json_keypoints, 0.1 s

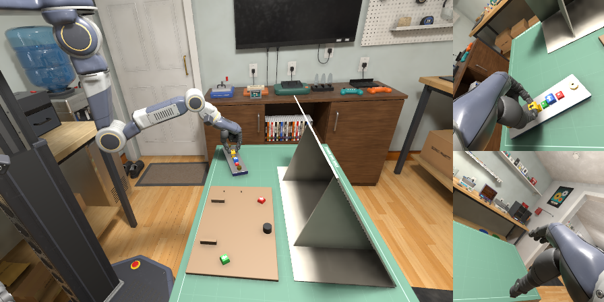R 485 -236 250, 64 -5 -77, 76 -5 64, 96, tips 15 -12 123, 21 106 124, 4 106 125, -13 107 122, -28 104 102. L 408 439 51, 1 2 -100, -80 -61 -1, 3, tips 16 -34 124, 16 -59 125, 7 -45 63, -10 -43 56, -22 -42 51. Base. Camera 734 -234 471, -40 77 -49, 90 43 -7
{"right": {"points": [407.9, -231.0, 341.7, 440.5, -233.3, 212.5, 529.1, -239.7, 287.0], "thumb": [15.0, -12.1, 123.0], "index": [21.1, 105.7, 124.2], "middle": [4.0, 106.4, 125.3], "ring": [-12.5, 106.7, 121.6], "little": [-28.1, 104.4, 102.2]}, "left": {"points": [407.6, 437.2, 171.2, 399.0, 432.0, 51.0, 417.5, 446.1, 51.3], "thumb": [15.6, -33.8, 124.4], "index": [16.1, -59.0, 125.3], "middle": [6.6, -45.1, 62.7], "ring": [-10.4, -43.0, 55.7], "little": [-22.1, -41.9, 51.1]}, "base": [0.0, 0.0, 0.000]}

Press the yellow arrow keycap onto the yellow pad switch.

{"right": {"points": [407.7, -231.2, 341.7, 440.3, -233.4, 212.5, 528.9, -239.8, 287.0], "thumb": [14.9, -12.0, 123.1], "index": [21.1, 105.6, 124.3], "middle": [3.9, 106.3, 125.3], "ring": [-12.6, 106.7, 121.6]}, "left": {"points": [404.9, 433.9, 167.3, 400.6, 432.5, 47.0, 416.4, 444.7, 47.9], "thumb": [17.5, -49.3, 119.3], "index": [18.6, -44.4, 119.5], "middle": [6.5, -45.2, 63.3], "ring": [-10.6, -43.3, 55.4], "little": [-21.7, -41.9, 51.2]}, "base": [0.1, 0.0, 0.000]}
